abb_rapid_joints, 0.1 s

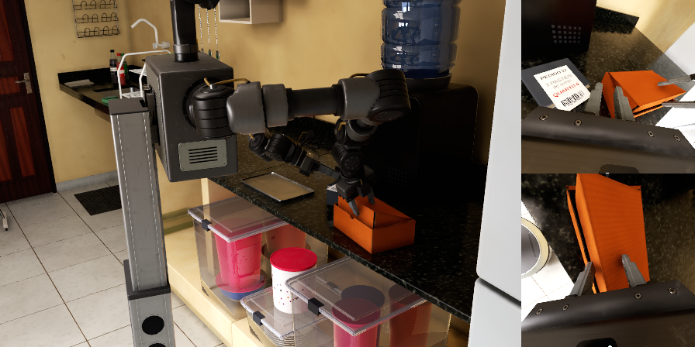R joints 96 16 -125 110 -39 -29 -105, 535 -74 116, 40 26 -88, 89 11 43, 49. L joints 59 41 -110 123 39 -55 -118, 531 122 151, 81 -38 -44, -36 -92 13, 22. Torso joints 930. Camera -165 -1418 749, 26 91 -33, 96 -29 -3
T_ROB_R: MoveAbsJ [95.7,16.5,-125.3,109.7,-39.2,-28.5,-105.1], vmax, fine, tool0;
T_ROB_R: g_MoveTo 48.7;
T_ROB_L: MoveAbsJ [58.7,41.2,-110.2,123.4,38.7,-55.5,-118.2], vmax, fine, tool0;
T_ROB_L: g_MoveTo 21.7;
Set_torso [929.7];

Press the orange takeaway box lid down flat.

T_ROB_R: MoveAbsJ [96.6,15.7,-124.0,105.5,-42.2,-16.5,-104.0], vmax, fine, tool0;
T_ROB_R: g_MoveTo 48.0;
T_ROB_L: MoveAbsJ [44.2,35.9,-103.1,123.3,66.8,-53.9,-130.3], vmax, fine, tool0;
